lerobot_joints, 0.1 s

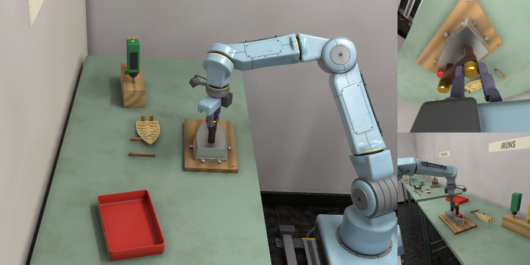R joints 64 34 66 88 -60 95 -172, 519 -202 140, 0 -1 -100, 53 85 -1, 24. Torso joints 374. Base. Camera 666 1386 1165, -5 -83 -56, -100 2 6
{"j1.pos": 64.5, "j2.pos": 34.1, "j3.pos": 65.9, "j4.pos": 87.7, "j5.pos": -60.5, "j6.pos": 94.7, "j7.pos": -172.4, "grip.pos": 33, "t1.pos": 373.7, "forward.pos": 0.0, "left.pos": 0.0, "turn_left.pos": 0.0}

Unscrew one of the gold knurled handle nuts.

{"j1.pos": 64.2, "j2.pos": 34.2, "j3.pos": 65.8, "j4.pos": 87.7, "j5.pos": -60.5, "j6.pos": 94.5, "j7.pos": -172.1, "grip.pos": 0, "t1.pos": 373.6, "forward.pos": 0.0, "left.pos": 0.0, "turn_left.pos": 0.0}
